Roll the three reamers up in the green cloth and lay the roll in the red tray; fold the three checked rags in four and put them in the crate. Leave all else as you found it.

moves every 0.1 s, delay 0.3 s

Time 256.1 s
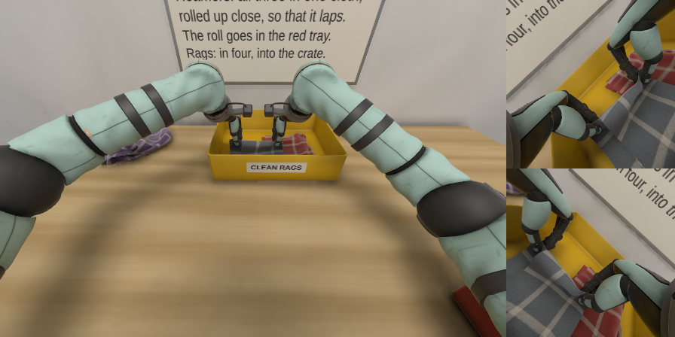C539 R516566364487599498488500599000t514529605i518540605m504542604e572549290 L488566364512599498487499401000t513467605i518456606m505455605e426535289 E500518

R500502515 L500502515
R500502515 L500501515
R500501514 L500501514
R500500511 L500500511
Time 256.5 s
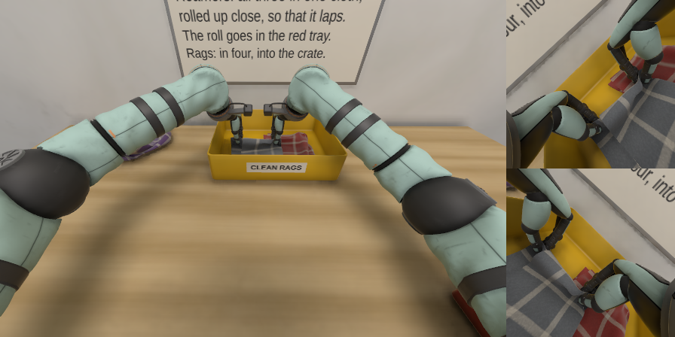C539 R516568371487599498488500599000t514529605i518540605m504542604e567548291 L488569371512599498487499401000t513467605i518456606m505455605e433537290 E500518

R501500508 L500499507
L500499502
R500499499
hold
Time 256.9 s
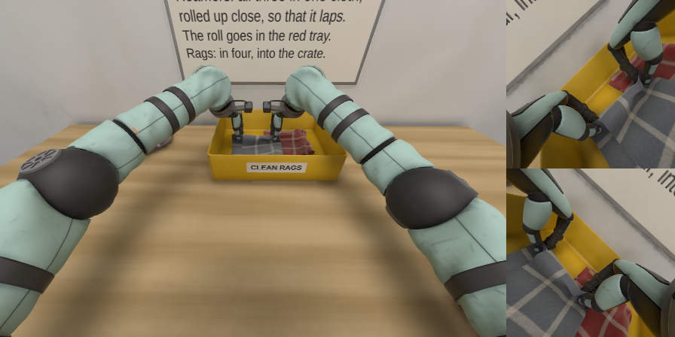C539 R516570377487599498488500599000t514529605i518540605m504542604e559545291 L488570378512599498487499401000t513467605i518456606m505455605e443537291 E500518

hold
hold
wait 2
L500498496
hold
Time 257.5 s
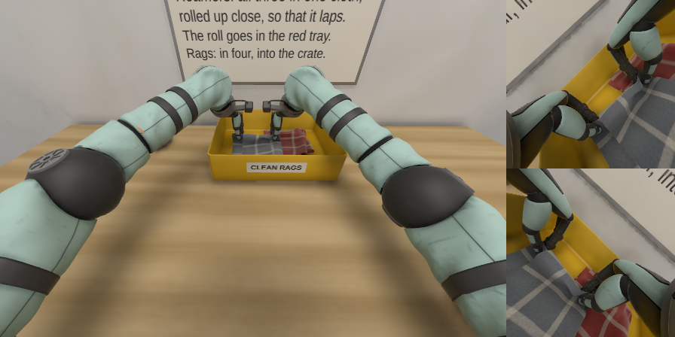C539 R516570378488599499488500599000t513529605i518540605m504542604e557544291 L488570379512599498487500401000t513467605i518456606m505455605e445537291 E500518

hold
R501498499 L500498498501500500500
R501498500501500500500t502523490i498487493m500498498 L500498499502500500500t502479490i498513493m499504497
R500498500502500500500t500507497i499503499m500506500 L499497499502500500500t500496497i499500498m499496499
R500497500503500500500t499495500i500513501m500512501 L499497499502500500500t500509500i500487501m499490501
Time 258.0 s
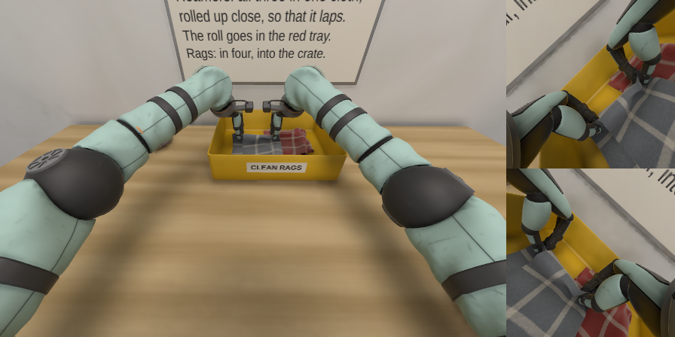C539 R516570378488599499488500599000t513529605i518540605m504542604e557544291 L488570378512599498487500401000t513467605i518456606m505455605e445537291 E500518

Rt500492500i500515500m500513501 L499497499t500512501i500488500m500490501
R500497499502500500500t499489501i500514500 L499497499502500499500t500513501i500489500m500492501
R500497500502500500500t500495501i500506500m500504501 L500497499t500506500i500496499m500497500
R500497500502500500500t500498500 L499497500502500500500i500499500
